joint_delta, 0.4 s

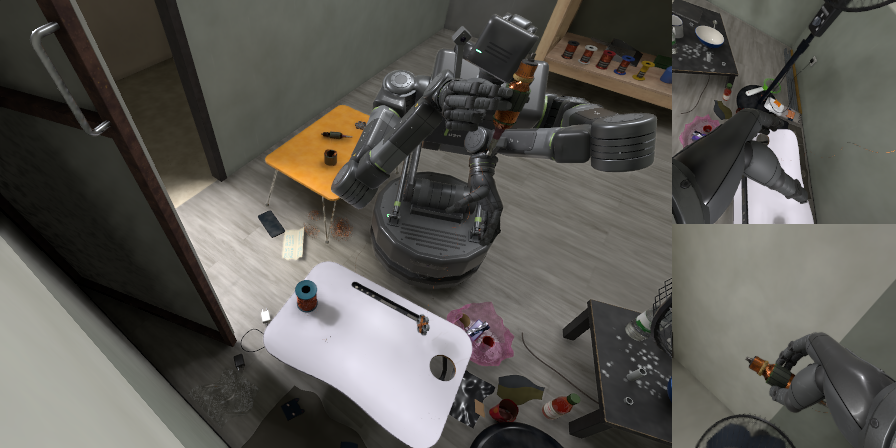R joints 101 11 -31 124 -4 -75 125, 596 -40 1116, 59 74 33, 70 -67 26, 28, tips 16 23 124, 25 67 125, 8 65 125, -10 42 56, -22 42 51. L joints 145 2 -111 141 61 -105 -119, 479 15 714, 77 -48 -41, -33 -86 38, 96, tips 15 12 123, 21 -106 124, 4 -106 125, -13 -107 122, -28 -104 102. Torso joints 19. Camera 1119 -167 1401, -62 -15 -77, -25 97 1

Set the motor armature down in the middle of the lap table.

R528510481509545410535485t504534488i498485496m498483492r500499500l501499500 L499500499500499500501500
